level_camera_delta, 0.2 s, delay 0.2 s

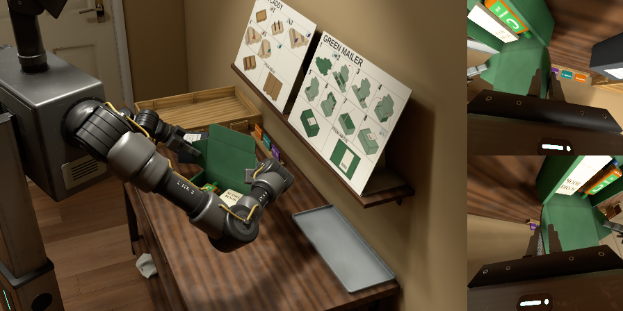R 78 1049 1455, -7 63 77, -100 -7 -4, 13. L -135 1048 1619, 77 63 12, -22 8 97, 14. Base. Camera 1969, 0 55 84, 100 0 0

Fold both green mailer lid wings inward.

R492499499499502500499 L501499491500499500499 B500500500
